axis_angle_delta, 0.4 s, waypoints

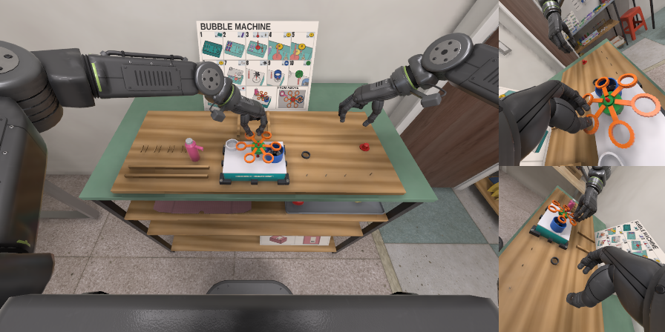R 538 -288 161, 0 1 -100, 37 93 1, 46, tips 13 10 104, 20 69 105, 5 69 106, -8 34 56, -18 34 49. L 533 -16 120, -4 -10 -99, -26 96 -8, 10, tips 12 -27 105, 20 -50 106, 6 -50 106, -8 -35 50, -18 -34 45. Base. Head 0 54. Camera 127 -1 522, 58 0 -82, 0 -100 0

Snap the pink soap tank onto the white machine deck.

right position: 0.0 0.0 0.0; gripper: 4.6; thumb: 0.0 0.0 0.0; index: 0.0 0.0 0.0; middle: 0.0 0.0 0.0; ring: 0.0 0.0 0.0; little: 0.0 0.0 0.0
left position: -0.4 4.8 3.0; rotation: 0.30 -0.30 0.90 11.0; gripper: 1.2; thumb: 0.0 0.1 0.0; index: 0.0 -0.2 0.0; middle: 0.0 -0.2 0.0; ring: 0.0 0.1 0.5; little: 0.0 0.0 0.1
base: 0.0 0.0 0.0
